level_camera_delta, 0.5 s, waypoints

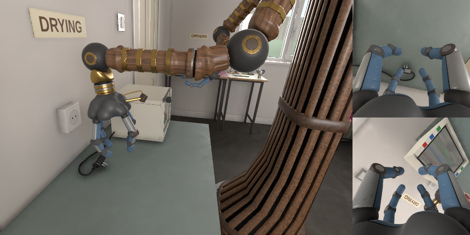R 57 175 972, -91 41 10, -11 1 -99, 60, tips 0 -40 179, 40 0 179, 0 40 179, -40 0 178. L -171 351 574, 18 98 -5, 85 -18 -49, 76, tips 0 48 179, 47 0 179, 0 -48 179, -48 0 179. Base. Camera 450, 2 39 92, 100 -6 0

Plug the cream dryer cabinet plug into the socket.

R501500500500500500499t500500500i500500500m500501500r500500500 L500500500500500500499t500500500i500500500m500500500r500500500 B527504499
